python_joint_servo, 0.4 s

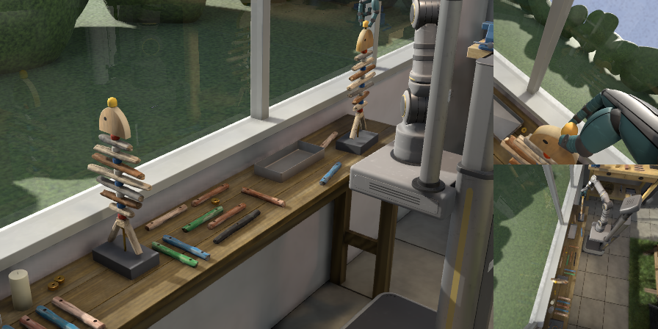R joints 51 2 0 80 38 87 -50, 378 -196 439, -2 26 -97, 99 10 0, 9, tips 14 23 104, 13 51 106, 6 37 53. Torso joints 518. Base. Camera -747 1751 957, 58 -69 -42, -77 -64 0
arm.servo_j([0.892, 0.034, 0.006, 1.396, 0.667, 1.520, -0.870])
arm.gripper.move(0.009)
arm.move_thumb(0.014, 0.023, 0.104)
arm.move_index(0.013, 0.051, 0.106)
arm.move_middle(0.006, 0.037, 0.053)
torso.move(0.518)
base.move(0.000, 0.000, 0.000)

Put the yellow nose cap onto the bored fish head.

arm.servo_j([0.890, 0.033, 0.006, 1.403, 0.666, 1.513, -0.873])
arm.gripper.move(0.011)
arm.move_thumb(0.013, 0.022, 0.104)
arm.move_index(0.013, 0.052, 0.106)
arm.move_middle(0.006, 0.037, 0.052)
